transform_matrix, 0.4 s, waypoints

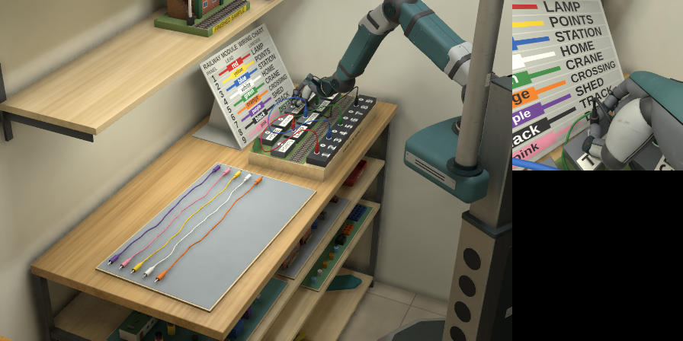R 742 116 899, 40 53 -75, 84 -54 7, 1, tips 17 34 107, 19 56 109, 7 45 64. Base. Camera -1200 1541 2102, 71 -47 -52, -55 -84 0
matrix: 0.366 0.840 0.401 0.742 0.658 -0.539 0.526 0.116 0.658 0.071 -0.750 0.899; gripper: 0.001; thumb: 0.017 0.034 0.107; index: 0.019 0.056 0.109; middle: 0.007 0.045 0.064
base: 0.000 0.000 0.000

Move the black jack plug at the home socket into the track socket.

matrix: 0.367 0.841 0.398 0.740 0.658 -0.537 0.528 0.118 0.657 0.068 -0.750 0.888; thumb: 0.020 0.055 0.094; index: 0.022 0.037 0.095; middle: 0.007 0.045 0.063
